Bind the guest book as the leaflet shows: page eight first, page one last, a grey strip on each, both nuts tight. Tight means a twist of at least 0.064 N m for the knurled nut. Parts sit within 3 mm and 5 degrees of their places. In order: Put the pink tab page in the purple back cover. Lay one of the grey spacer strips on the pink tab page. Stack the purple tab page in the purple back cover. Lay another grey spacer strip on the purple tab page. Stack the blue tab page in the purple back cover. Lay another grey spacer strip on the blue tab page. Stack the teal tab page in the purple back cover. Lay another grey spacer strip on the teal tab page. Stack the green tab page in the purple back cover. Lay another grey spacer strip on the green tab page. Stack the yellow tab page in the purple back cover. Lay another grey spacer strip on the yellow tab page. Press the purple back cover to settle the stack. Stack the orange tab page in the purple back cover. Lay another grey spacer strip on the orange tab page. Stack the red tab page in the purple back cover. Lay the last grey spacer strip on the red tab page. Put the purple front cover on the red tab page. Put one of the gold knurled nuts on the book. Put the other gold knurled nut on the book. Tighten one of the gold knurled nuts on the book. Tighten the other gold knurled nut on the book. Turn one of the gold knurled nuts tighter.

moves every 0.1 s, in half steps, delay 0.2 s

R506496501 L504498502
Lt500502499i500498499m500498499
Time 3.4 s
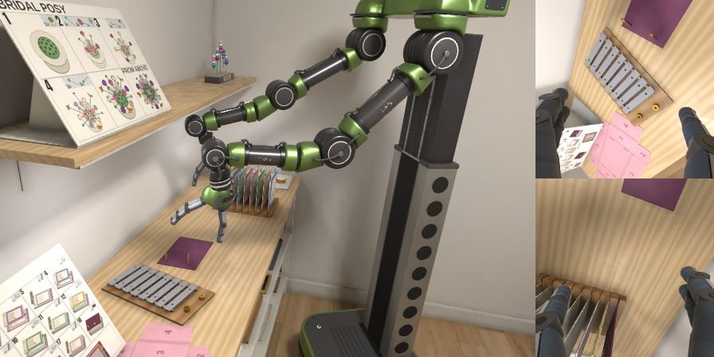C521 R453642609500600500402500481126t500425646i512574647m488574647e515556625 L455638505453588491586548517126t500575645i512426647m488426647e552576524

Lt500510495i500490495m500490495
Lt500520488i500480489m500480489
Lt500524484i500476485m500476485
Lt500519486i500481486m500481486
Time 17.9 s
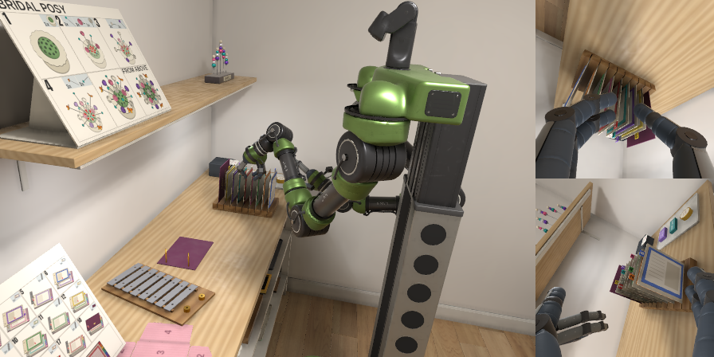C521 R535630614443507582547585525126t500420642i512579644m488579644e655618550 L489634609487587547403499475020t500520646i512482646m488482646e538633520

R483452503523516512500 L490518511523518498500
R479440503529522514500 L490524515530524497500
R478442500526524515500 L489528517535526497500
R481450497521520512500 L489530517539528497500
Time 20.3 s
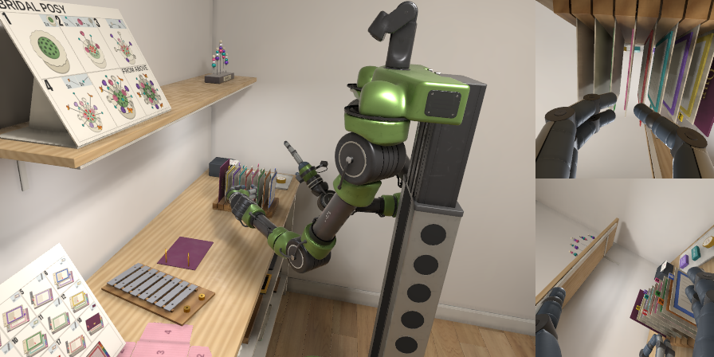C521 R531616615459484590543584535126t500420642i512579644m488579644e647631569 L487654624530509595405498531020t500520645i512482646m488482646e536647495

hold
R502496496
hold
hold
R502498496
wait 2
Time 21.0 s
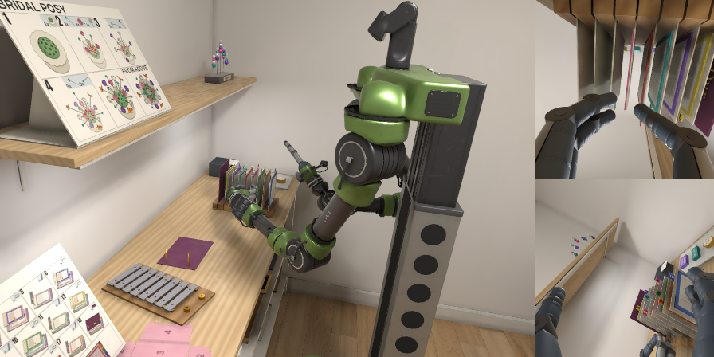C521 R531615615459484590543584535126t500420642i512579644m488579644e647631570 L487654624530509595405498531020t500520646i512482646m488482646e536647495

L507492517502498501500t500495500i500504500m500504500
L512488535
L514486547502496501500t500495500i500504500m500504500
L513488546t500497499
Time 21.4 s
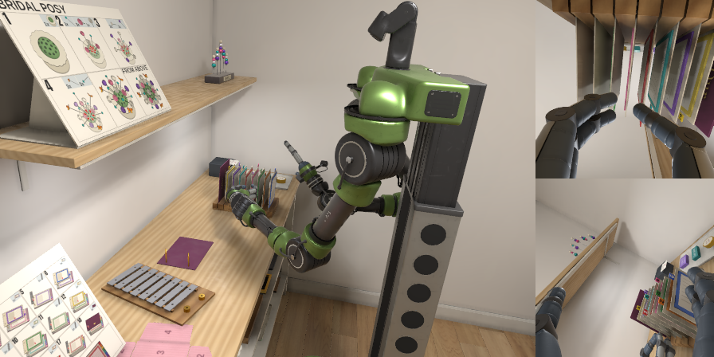C521 R531615614459484590543584535126t500420642i512579644m488579644e647631570 L487653626530509595405498530017t500517646i512484646m488484646e536647496

L512492539t500491496i500507498m500507498
L509494531t500497499i500501500m500501500
L507498526t500494498i500504498m500504498
L505498522t500504502i500498501m500498501
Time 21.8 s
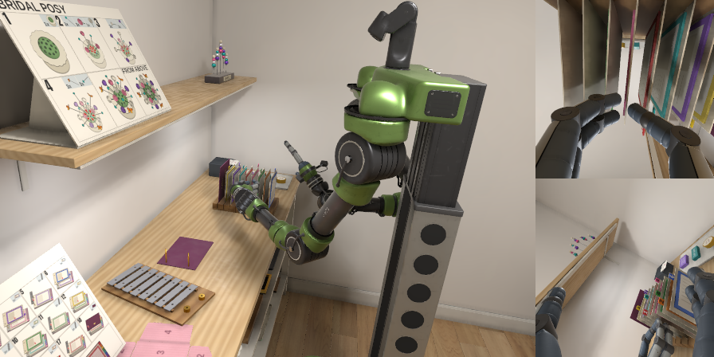C521 R531615615459484590543584535126t500420642i512579644m488579644e647631570 L489652634529509595404498529004t500510643i512489646m488489646e536645501

L504498515t500505502
Lt500506503
Lt500502501
L503500499m500498501
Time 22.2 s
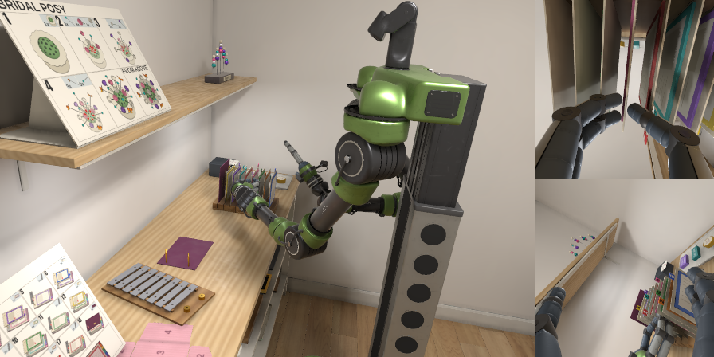C521 R531615615459484590543584535126t500420642i512579644m488579644e647631570 L490651637528508595404498529007t500513645i512488646m488489646e535643505

Lm500497502
hold
Lt500495500i500503500m500501501
Li500504500m500504500
Lt500494500i500504500m500505500
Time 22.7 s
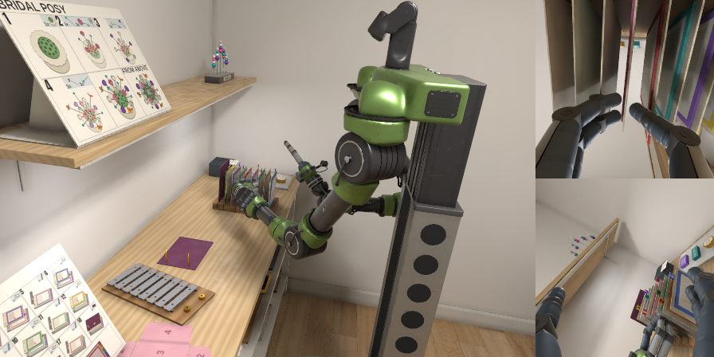C521 R531615614459484590543583535126t500420642i512579644m488579644e647631570 L490651637529508595404498529008t500514646i512488646m488489646e535642505

Li500504500m500502500
Lt500500499i500504500m500499499
Lt500497499i500500499m500502499
Lt500488495i500506497m500509497
Lt500478489i500513494m500516494
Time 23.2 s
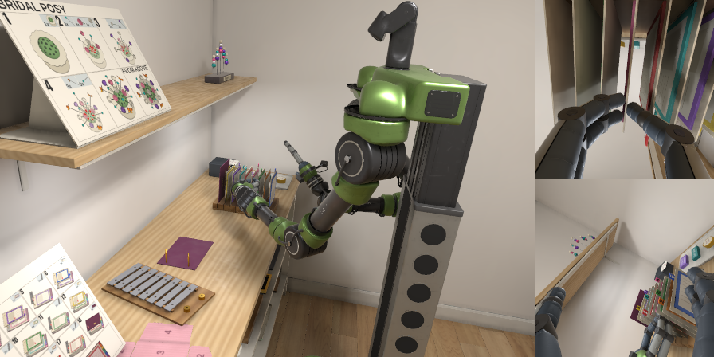C521 R531615615459484590543584535126t500420642i512579644m488579644e647631570 L490652638529509595404498529002t500511646i512492647m488491646e535642505

L501496498t500474484i500518491m500521490
L501490498m500521489
L501480498i500515493
L498468495502500501500
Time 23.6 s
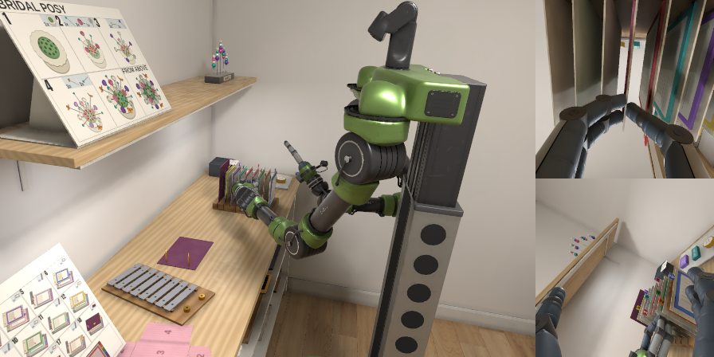C521 R531615615459484590543584535126t500420642i512579644m488579644e647631570 L490652638529509595404498529000t500508645i512495645m488493647e535642505

L496462485
L492454462
L488450438
L483452413
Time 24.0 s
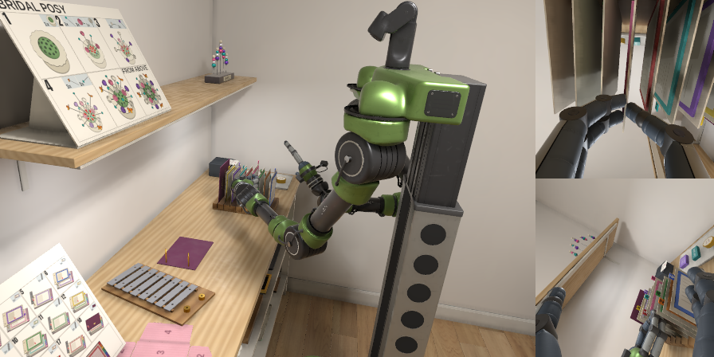C521 R531615615459484590543584535126t500420642i512579644m488579644e647631570 L490647637529509595404497529000t500508645i512495645m488493646e535643504

L480456396
L478460386
L480460387
L483456395498506504500
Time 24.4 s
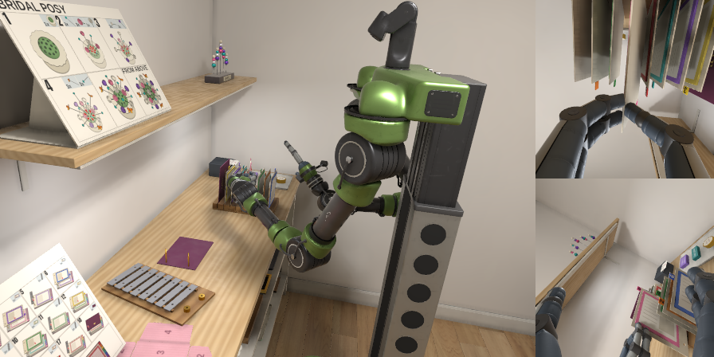C521 R531615614459484590543583535126t500420642i512579644m488579644e647631570 L487639623528509595404497529000t500507645i512494645m488494646e537647496

L485450408493510505500
L492440431486520511500t500476486i500517491
L497436456479526516500
R501500498 L504430482477532520500
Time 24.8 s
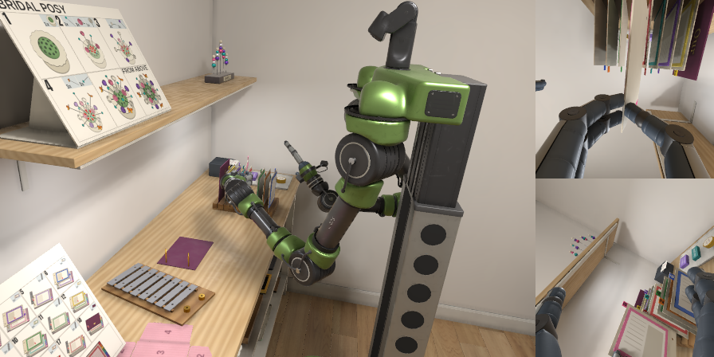C521 R531615614459484590543583535126t500420642i512579644m488579644e647631570 L483632605531512594405496532000t500507645i512494646m488494646e538651486

L509430500476534522500
L515432514474534521500
L519432525474534521500
L522436533475534519500
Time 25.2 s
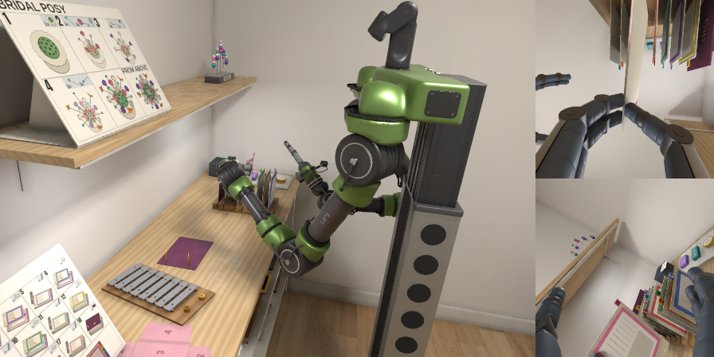C521 R531616614459484590543583535126t500420642i512579644m488579644e647631570 L484621602545528585413492549000t500507645i512493646m488494646e531647491

L524436537475534519500
L525438535475534519500
R498498495 L523440529474534521500
R477498484502498496500 L522440520472532520500
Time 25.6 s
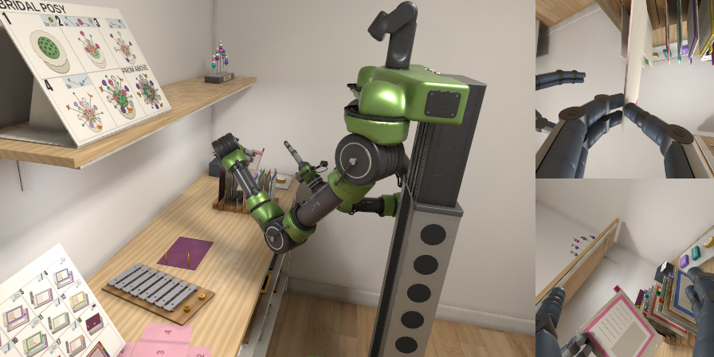C521 R531616614459484590543583535126t500420642i512579644m488579644e647631570 L488611607556545569426491566000t500507645i512493646m488494646e520637503

R448500470502494492500 L520440510471530519500
R418502453504490488500 L517440502471530519500
R400500441504488484500 L516442495471530519500t500477486i500518490
R393492433502488483500 L515444492471530519500
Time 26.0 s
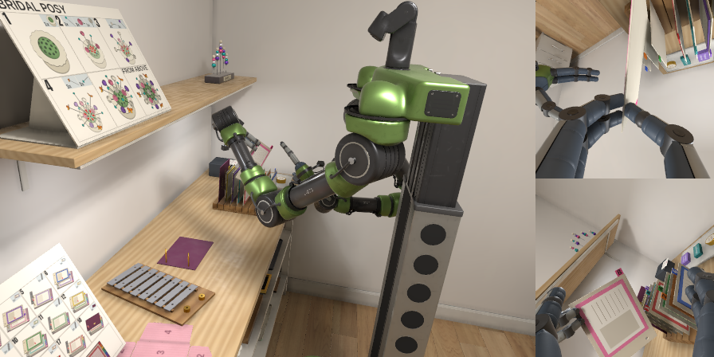C521 R526616612457484589544582536126t500420642i512579644m488579644e645633574 L491602611561562549440496580000t500507645i512493646m488494646e513623516

R393484433499488484500 L514444489471528517500
R409478441498490486500 L514450489475524514500
R429476454496490489500 L512460488480518513500
R459482471 L509476491487512509500
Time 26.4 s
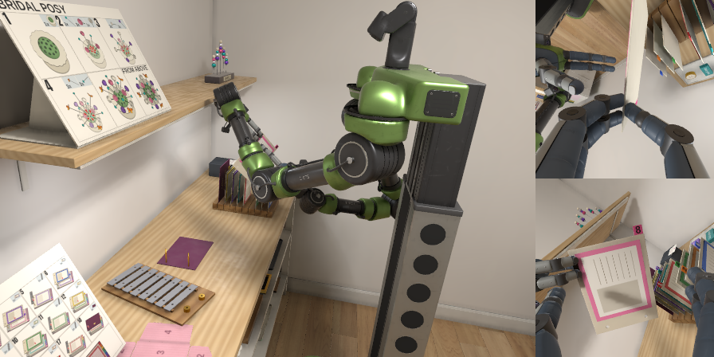C521 R507615602450488586549578539126t500420642i512579644m488579644e629643582 L494593609561575526455505589000t500507645i512493645m488494646e508608526

hold
hold
hold
hold
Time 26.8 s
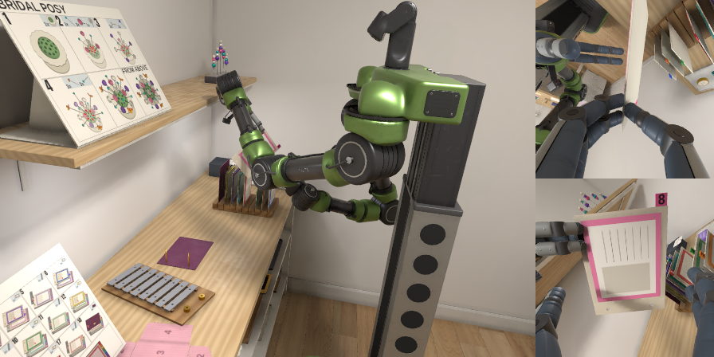C521 R500612597447491584551576540126t500420642i512579644m488579644e619648582 L495589608559579516461510592000t500507645i512493645m488494646e508600531

hold
R490500520501500498500
R480500539
R472498551
R474496547
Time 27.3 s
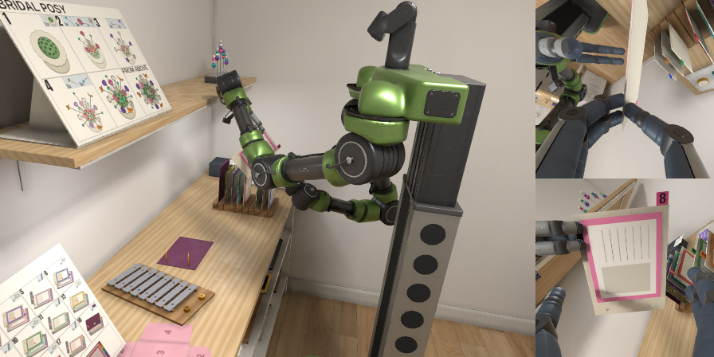C521 R499613599447491584551576540126t500420642i512579644m488579644e619648581 L495589608559579516461510592000t500507645i512493645m488494646e508600531

R475494541
R479494534
R487494522
R495498511
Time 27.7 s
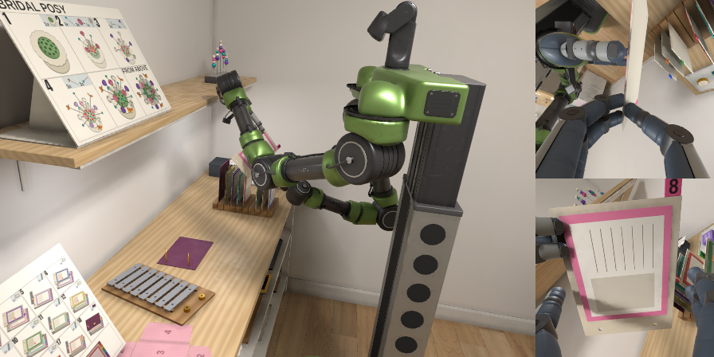C521 R494612607447491584551576540126t500420642i512579644m488579644e617650573 L495589608559579516461510592000t500507645i512493645m488494646e508600531

hold
R501498498
hold
Rt500503502i500496502m500496502
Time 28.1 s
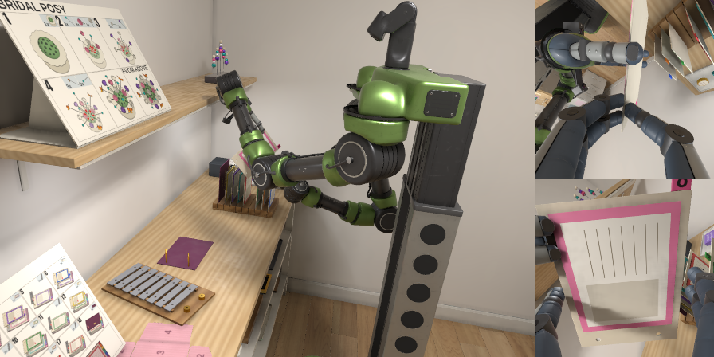C521 R493612610447491584551576540126t500420642i512579644m488579644e615650571 L495589608559579516461510592000t500507645i512493645m488494646e508600531

Rt500511503i500488503m500488503
Rt500511503
Rt500500501i500501500m500501500
Rt500501502i500502501m500501501
Rt500503502i500500501
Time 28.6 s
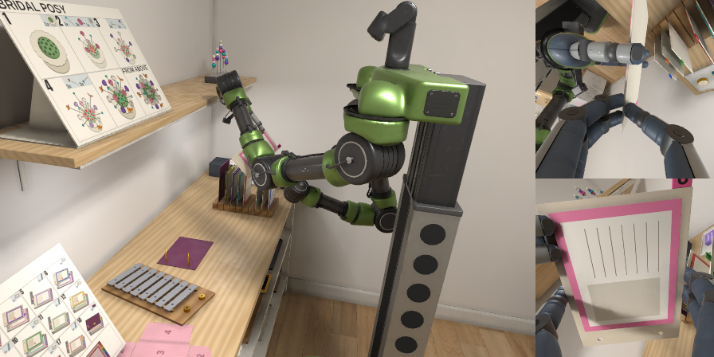C521 R492612610447491584551576540126t500426644i512572646m488572645e615650571 L495589608559579516461510592000t500507645i512493645m488494646e508600531

Rt500510503i500491503m500492503
hold
Ri500493502m500492502
hold
Rm500494502
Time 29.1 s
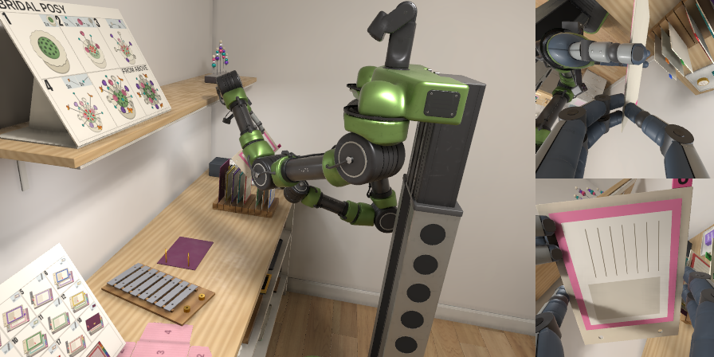C521 R493612610447491584551576540126t500426645i512572646m488572646e615650571 L495589608559579516461510592000t500507645i512494645m488494646e508600531

Rt500508503i500495502
Lt500482491i500515493m500515493
R500496496 L500496496t500494497i500505498m500505498
R498494495 L496490494t500501500i500499500m500499500
L484472483t500502500i500498500m500498500
R498500495 L471458468500498500500t500502500i500497500m500497500
R488518488493498496500 L457460443503490504500t500503500i500496500m500496500
R478536478482496491500 L448478421504482509500t500512500i500488500m500488500
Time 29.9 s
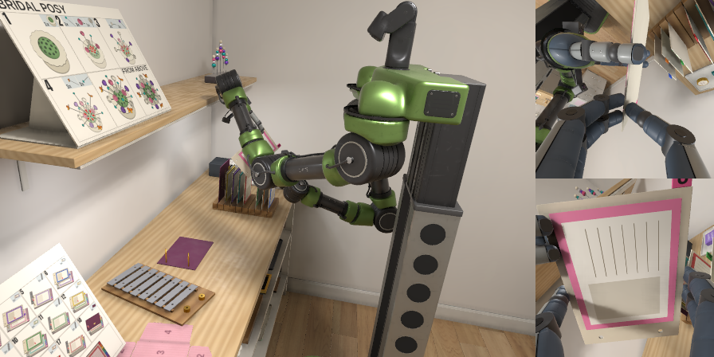C521 R492611609447491584551576540126t500427645i512573647m488573646e615651571 L494588608559579516461510592001t500510645i512492646m488492646e507599531

R461556465471496486500 L439498398506472514500t500520500i500480500m500480500
R453568459464496482500 L434510385507466517500t500526500i500474500m500474500
R447572454460496478500 L433518375508462520500t500528500i500471501m500472500
R447572454458496477500 L434524376508462520500t500528500i500471500m500471500
